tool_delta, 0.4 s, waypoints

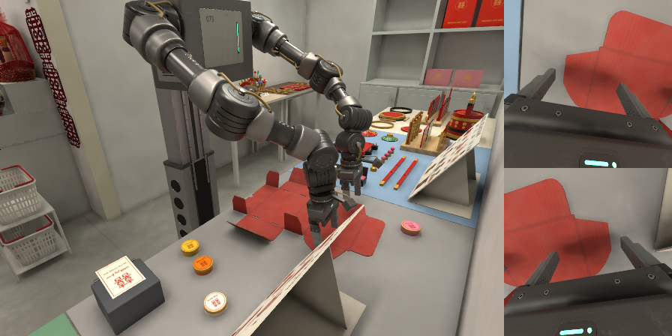R 201 533 646, 17 98 -5, -57 5 -82, 110. L 340 533 842, 11 98 -14, -58 -5 -81, 110. Base. Camera 577, -2 43 90, 100 4 0

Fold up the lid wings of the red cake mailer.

R499499506500501500500 L499499506500500500501 B500500500
